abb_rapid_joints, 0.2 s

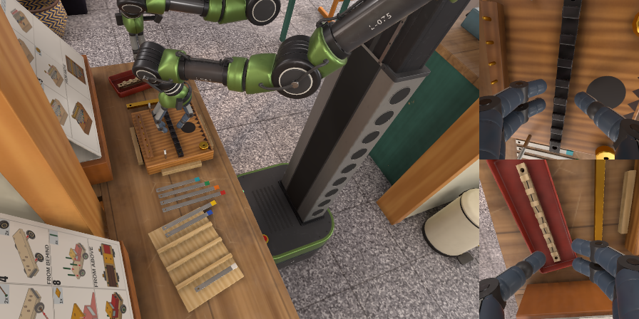R joints 7 10 91 -40 -94 -103, 527 -345 146, 0 0 -100, -1 100 0, 28, tips 0 -23 145, 12 22 147, -12 22 147. L joints -34 27 55 18 -107 37, 492 -83 73, 15 0 -99, -99 -2 -15, 30, tips 0 26 146, 12 -22 147, -12 -22 146. Torso joints 814. Base. Camera 618 556 808, -30 -51 -81, -92 36 12
T_ROB_R: MoveAbsJ [6.7,10.1,90.8,-39.7,-93.7,-102.5], vmax, fine, tool0;
T_ROB_R: g_MoveTo 28.0;
T_ROB_R: Set_thumb [0.0,-23.3,145.2];
T_ROB_R: Set_index [11.5,21.9,146.7];
T_ROB_R: Set_middle [-11.5,21.6,146.7];
T_ROB_L: MoveAbsJ [-34.2,26.9,55.3,18.4,-107.5,36.9], vmax, fine, tool0;
T_ROB_L: g_MoveTo 30.3;
T_ROB_L: Set_thumb [0.0,25.7,145.8];
T_ROB_L: Set_index [11.5,-21.8,146.6];
T_ROB_L: Set_middle [-11.5,-21.7,146.4];
Set_torso [814.2];
Set_base [0.0,0.0,0.0];

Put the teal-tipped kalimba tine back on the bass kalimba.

T_ROB_R: g_MoveTo 28.2;
T_ROB_R: Set_thumb [0.0,-23.0,146.0];
T_ROB_R: Set_index [11.5,22.0,146.7];
T_ROB_R: Set_middle [-11.5,21.7,146.7];
T_ROB_L: MoveAbsJ [-32.4,24.8,61.4,21.6,-109.6,44.0], vmax, fine, tool0;
T_ROB_L: g_MoveTo 19.9;
T_ROB_L: Set_thumb [0.0,16.7,145.8];
T_ROB_L: Set_index [11.5,-13.8,146.6];
T_ROB_L: Set_middle [-11.5,-13.7,146.4];
Set_base [0.0,-0.1,0.0];
